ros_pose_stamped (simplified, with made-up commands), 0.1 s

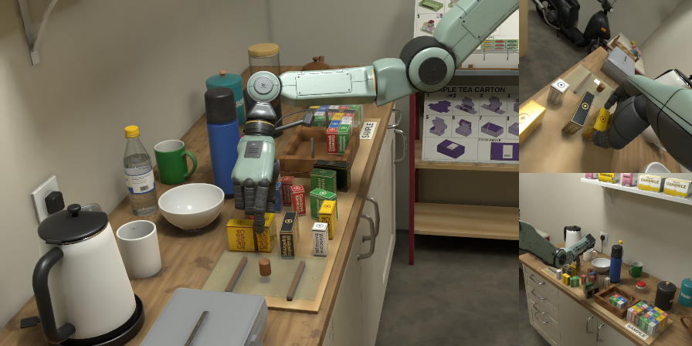R 717 186 81, 1 4 -100, 22 97 4, 37, tips 20 18 149, 20 95 150, 8 53 90, -14 48 80. Camera 599 1454 776, 9 -90 -42, -99 -5 -9
pose: {position: {x: 0.7166, y: 0.1856, z: 0.0815}, orientation: {x: 0.110, y: 0.994, z: 0.022, w: 0.001}}
gripper: {position: 0.0368}
thumb: {thumb_x: 0.0198, thumb_y: 0.0180, thumb_z: 0.1486}
index: {index_x: 0.0196, index_y: 0.0950, index_z: 0.1503}
middle: {middle_x: 0.0081, middle_y: 0.0528, middle_z: 0.0896}
ring: {ring_x: -0.0137, ring_y: 0.0484, ring_z: 0.0796}

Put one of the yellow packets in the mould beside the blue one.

pose: {position: {x: 0.7163, y: 0.1854, z: 0.0793}, orientation: {x: 0.109, y: 0.994, z: 0.019, w: 0.004}}
gripper: {position: 0.0309}
thumb: {thumb_x: 0.0200, thumb_y: 0.0216, thumb_z: 0.1486}
index: {index_x: 0.0196, index_y: 0.0900, index_z: 0.1504}
ring: {ring_x: -0.0137, ring_y: 0.0484, ring_z: 0.0797}
